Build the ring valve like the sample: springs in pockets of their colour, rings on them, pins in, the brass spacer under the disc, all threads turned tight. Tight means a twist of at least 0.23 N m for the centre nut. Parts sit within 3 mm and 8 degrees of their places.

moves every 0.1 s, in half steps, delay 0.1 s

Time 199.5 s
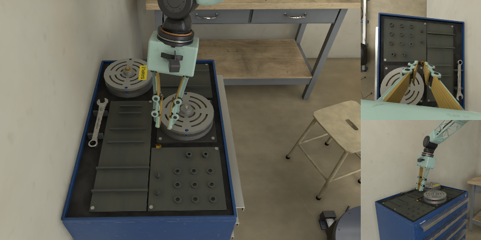C548 R485660392487596476401488504022e605537391

R486528482500448511500
R486546482500470506500
R487558484
R493564488
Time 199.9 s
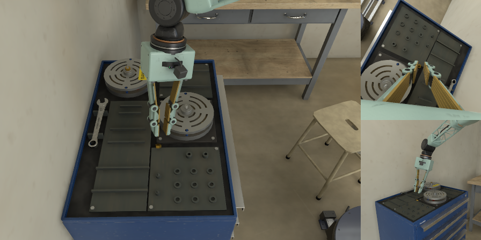C548 R483666389490596473408481467022e600544391

R498556494
R500534500
hold
hold
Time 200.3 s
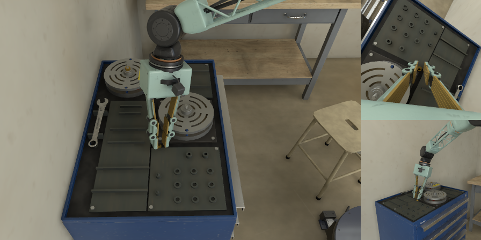C548 R482677387491596473408481466022e597550391

R500498500501500502500
hold
hold
hold
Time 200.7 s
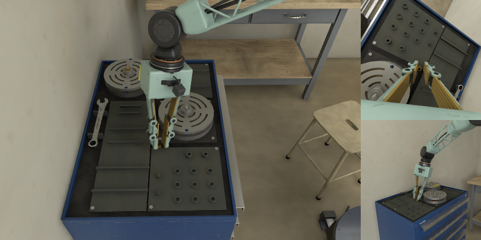C548 R482677387490596473408481466022e597549391

hold
R501512497501500502500
R501524497502502504500
R499526498
R500516500
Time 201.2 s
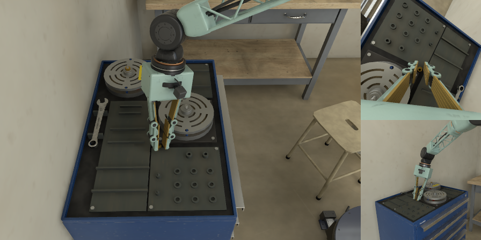C548 R482680387489596473408480467022e597549391

R500506500501500502500
R500502500
hold
hold
